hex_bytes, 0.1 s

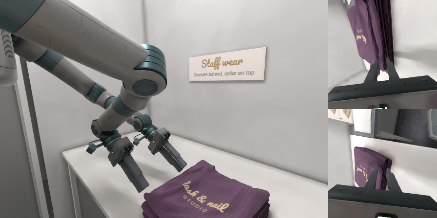R -87 361 523, 57 71 -40, -47 69 55, 30. L 58 362 648, 64 61 -47, -41 79 47, 27. Base. Camera 454, -1 18 98, 100 4 0

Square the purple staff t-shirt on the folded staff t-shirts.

7F78227CE7E3805801C3B7F68197CC7E6803813C66800800800
